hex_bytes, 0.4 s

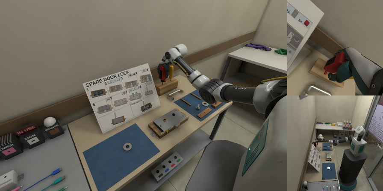R 131 497 891, 0 100 0, -58 0 81, 52, tips 15 13 124, 24 80 125, 7 80 125, -10 40 66, -22 39 60. Base. Camera 1452, -2 61 79, 100 3 0

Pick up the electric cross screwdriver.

80080080080080080087F8017D88008007A78017FF7A5800800800800800800800800800800
